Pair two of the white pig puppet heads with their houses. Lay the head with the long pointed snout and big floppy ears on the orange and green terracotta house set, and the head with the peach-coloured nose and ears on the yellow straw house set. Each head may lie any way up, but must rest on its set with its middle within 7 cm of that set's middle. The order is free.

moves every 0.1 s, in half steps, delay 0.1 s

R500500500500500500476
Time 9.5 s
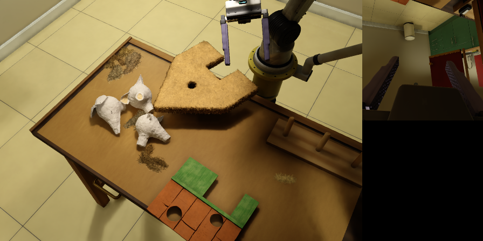C556 R532641386504551414598481493080e594592470

R490508507502504501500
R474522518503510502500
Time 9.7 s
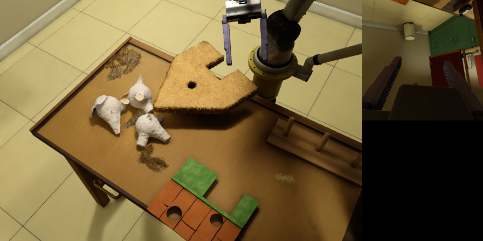C556 R532641387503551414598481493065e594592470

R458536528511514506500
R446548534519518512500
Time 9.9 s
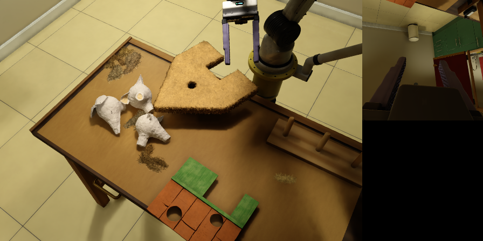C556 R529644389499552415598483488056e594592470

R444552537526518515500
R446550537531516516500
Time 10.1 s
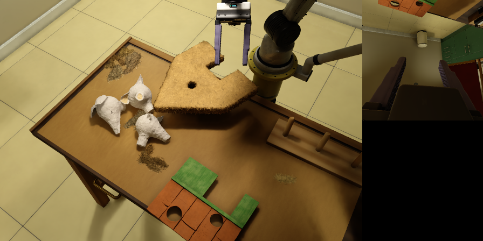C556 R522650393490559420597489480056e594592469

R446546537533514516500
R448546538535512514500
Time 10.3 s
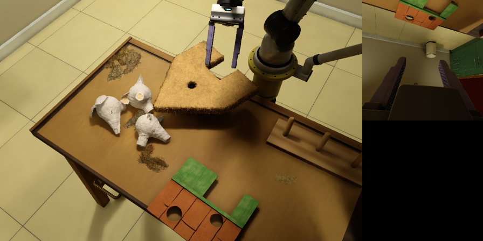C556 R517655397483567428597497474056e593592468

R448548538533512513500
R448548538534510511500
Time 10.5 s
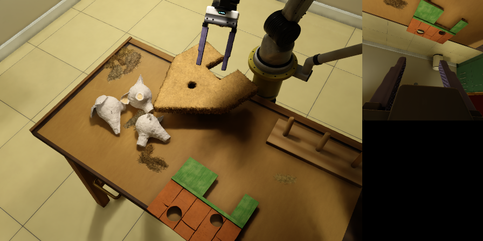C556 R511660401476575438595506470056e590591468

R447550540536510510500
R443552545537510508500
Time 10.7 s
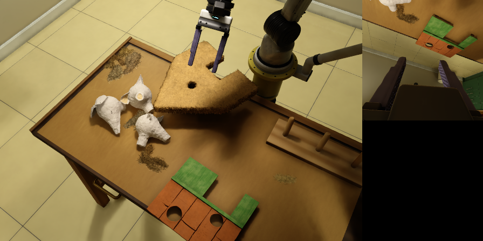C556 R505665406471581449594513468056e587590467

R441558548535508507500
R435562549534506506500
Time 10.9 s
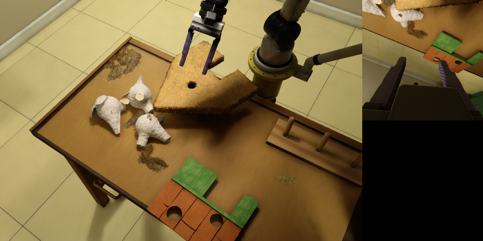C556 R499671410467586462592520467056e582590465

R431566548528504506500
R428568548516502509500
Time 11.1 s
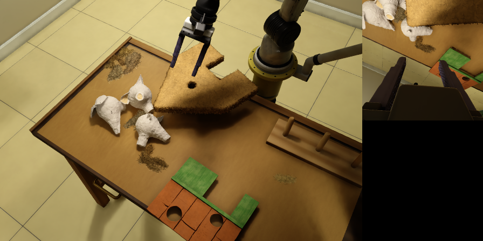C556 R491678416465590473591526468056e575589461

R426570547507498510500
R424570543503496512500
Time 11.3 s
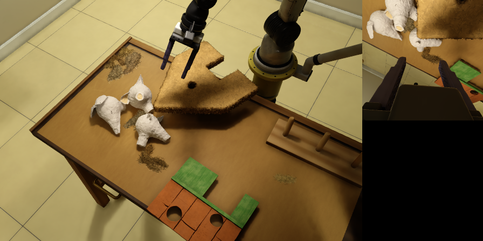C556 R483686421462590477590530469056e567590458

R428570538503496512500
R434566533503498510500
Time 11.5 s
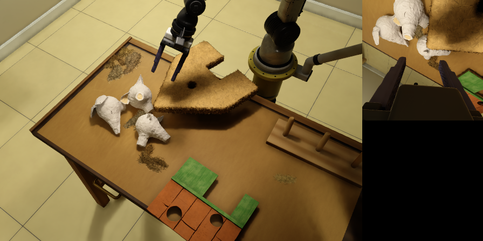C556 R475694425459588477589534471056e558592456

R449554524501500508500
R466540512
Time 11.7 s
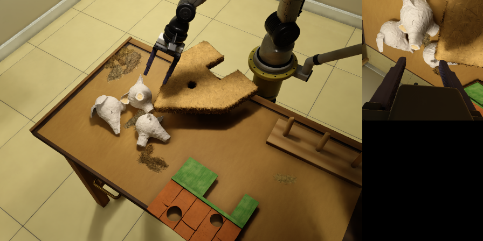C556 R469701428457587477589537472056e550596455

R482524504
R494510501
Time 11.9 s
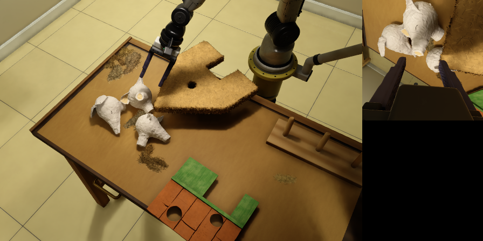C556 R466705429455587477588538472056e545599455

hold
hold
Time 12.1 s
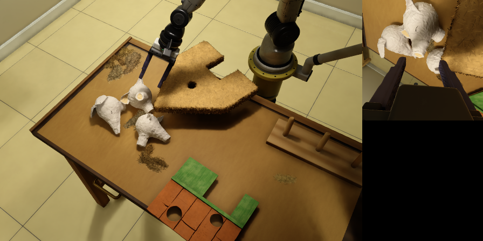C556 R465705429455586477588539472056e544600454

R491510498500502500500
R481522495
R472538491
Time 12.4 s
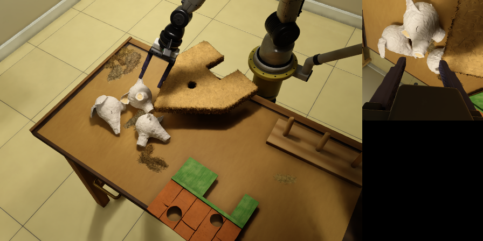C556 R464706429455586478588539472056e543600454

R466548489500502500500
R469550488
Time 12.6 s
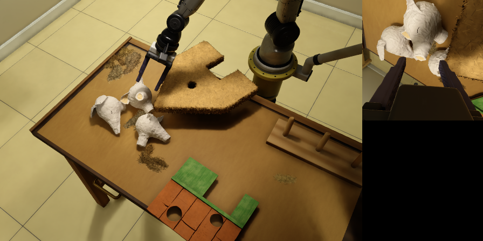C556 R461710428455586478588538471056e539603453

R476544489
R480536490
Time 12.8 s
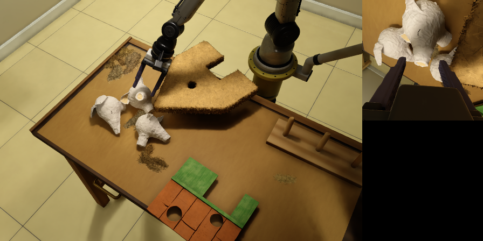C556 R458715427455587478588538471056e534607452

R483528492
R488520496
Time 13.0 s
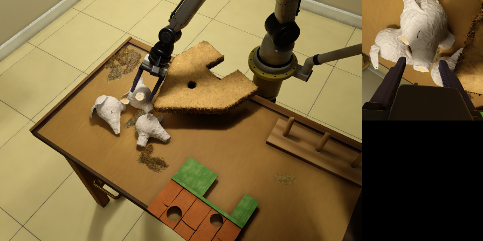C556 R455720426455587478588538470056e530612450

R492512497
R497506498
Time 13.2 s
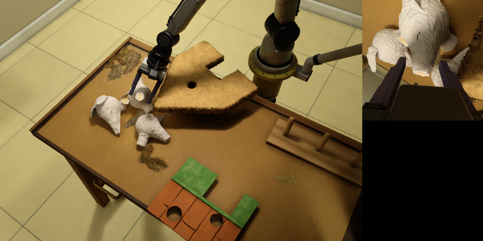C556 R454722425455587478588538471056e529613450

hold
hold
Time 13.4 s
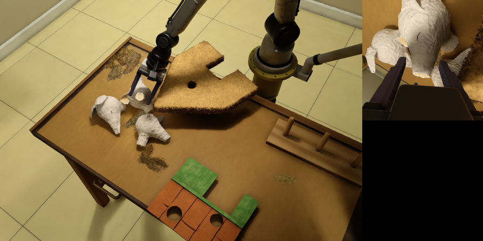C556 R454723425455587478588538471056e529614450

hold
R500500500500498500460
R500500500500498500460
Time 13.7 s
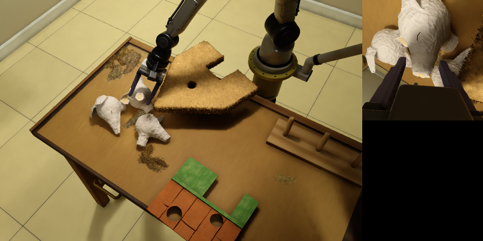C556 R454723425455586478587538470056e529614450

R500500500500500500460
R500500500500500500460
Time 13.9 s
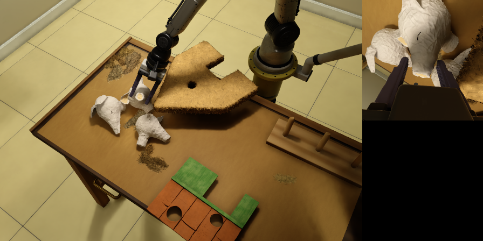C556 R454723425455586478588538471041e529614450

hold
hold
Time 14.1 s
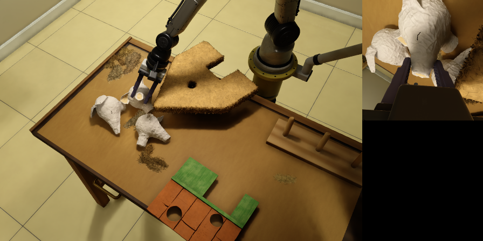C556 R454723425455586478588538471038e529614450

hold
hold
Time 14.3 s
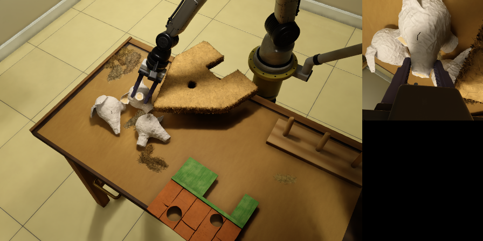C556 R454723425455586478588538471038e529614450

hold
hold
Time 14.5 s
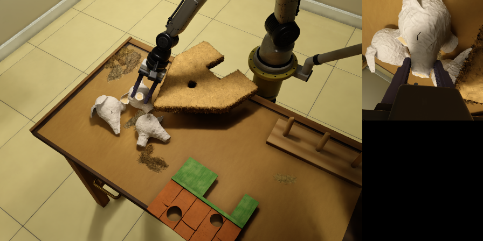C556 R454723425455586478588538471038e529614450

hold
hold
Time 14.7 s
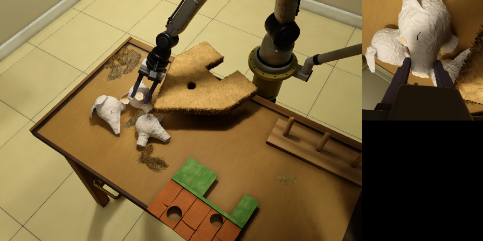C556 R454723425455586478588538471038e529614450

hold
R496478505500502500500
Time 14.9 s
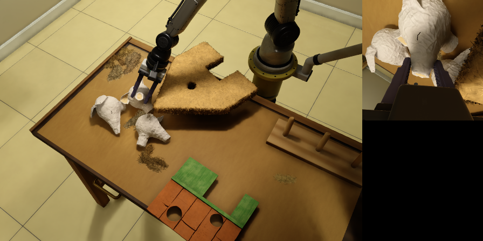C556 R454723425455586478588538471038e529614450

R493454510
R496432515506494502500
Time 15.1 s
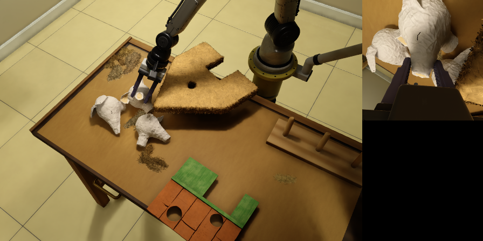C556 R454721425455586478588538471038e529612450

R503422520512484504500
R509430517518476503500
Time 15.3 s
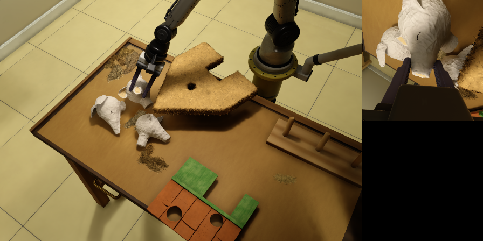C556 R453714427454586479588540473038e531607451

R515448517522472504500
R521460516522470504500
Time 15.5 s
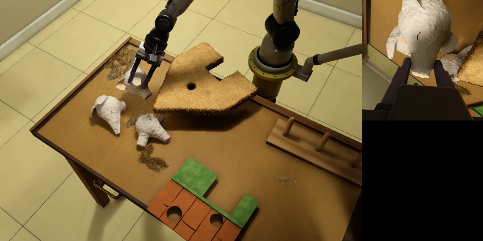C556 R454706429455587480589542483038e535601453

R525464514519468505500
R529470512520468503500
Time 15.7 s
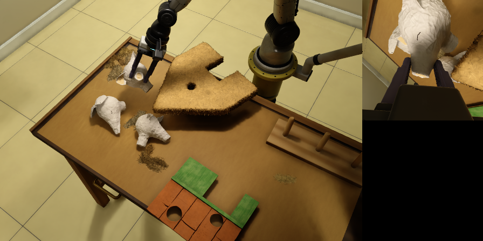C556 R456701431455588482589545497038e538599453

R530474513520468503500
R535476514519468502500
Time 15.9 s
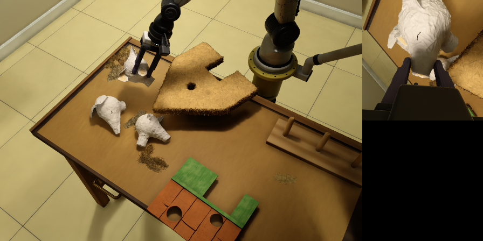C556 R459698432456588484588546512038e543597454

R537478514519468502500
R539482512519468502500
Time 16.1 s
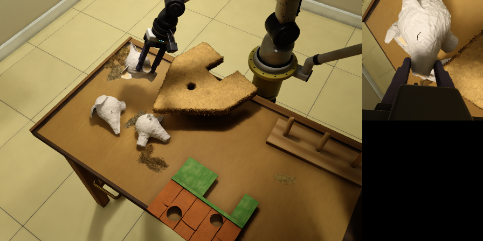C556 R464694434458589485585545529038e549594456

R540486510519468502500
R541488512517468501500
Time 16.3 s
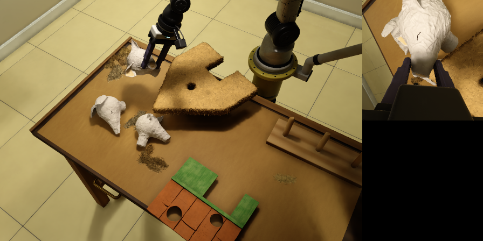C556 R467693435458590486581544539038e551594456

R541490512517468501500
R541492512517468501500
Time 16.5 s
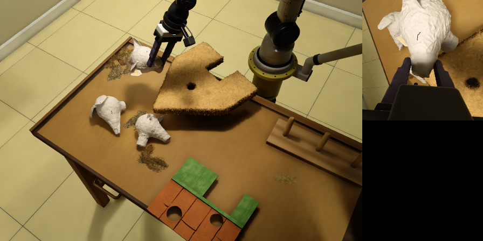C556 R472692436460591487575541552038e555593457

R543496510517468501500
R543496510517468501500
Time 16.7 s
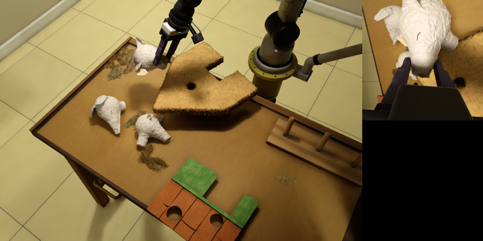C556 R477691437461591488568538563038e560592458

R543498510517466501500
R543500510517466501500
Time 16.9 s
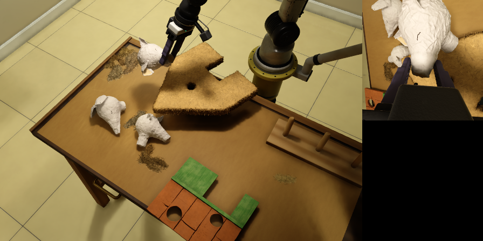C556 R481690438462592489559533573038e564591459

R543502510516466499500
R543502510514466501500
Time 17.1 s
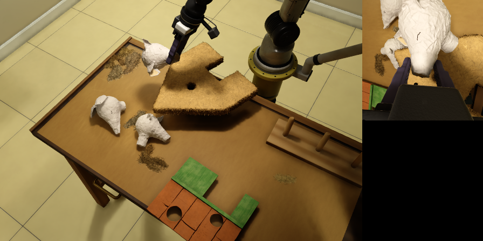C556 R486690440463592490549529582038e568591459

R543502510513466503500
R544506508513466503500
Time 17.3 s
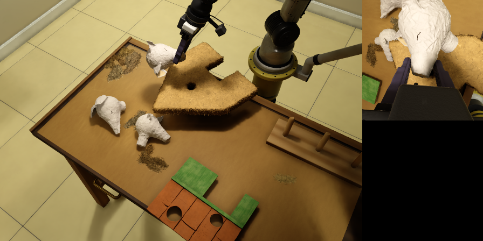C556 R491690441464593490538524590038e572591460

R544508508514466501500
R542508507514466501500
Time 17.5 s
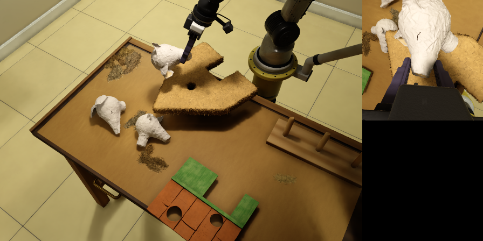C556 R495691442464593490525520595038e576591461

R540508508513466503500
R540510508512466504500
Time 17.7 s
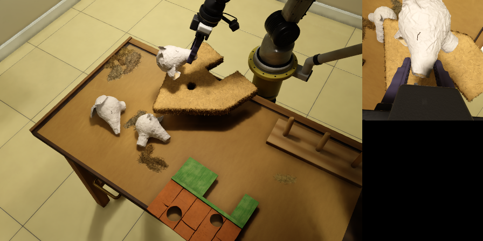C556 R500692442465593491512514598038e580591462

R542512507512466504500
R544514508512466504500
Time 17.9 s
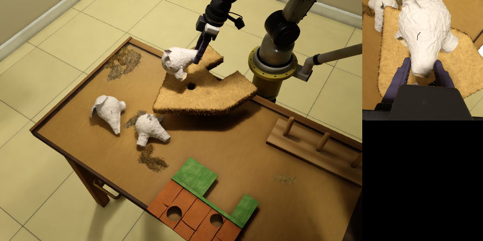C556 R505693443464593490499510599038e584591463

R544518508510468503500
R547526508509474502500e540518510
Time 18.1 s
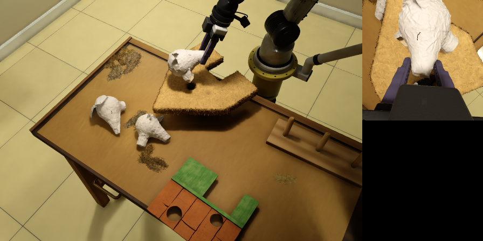C556 R509694444464593490486505599038e588592465

R547532508507480500500e541526512
R534530506504488501500e527524508
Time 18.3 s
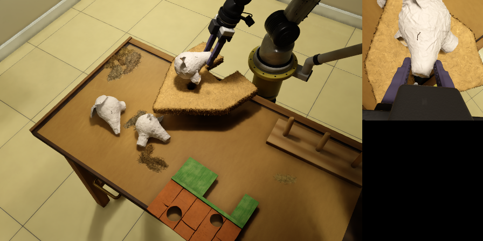C556 R514697445464593489476502597038e592594466

R519524502e508512503
R507514500
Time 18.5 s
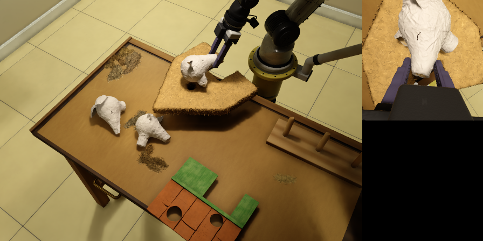C556 R518701446464593489471500596038e596597467

hold
hold
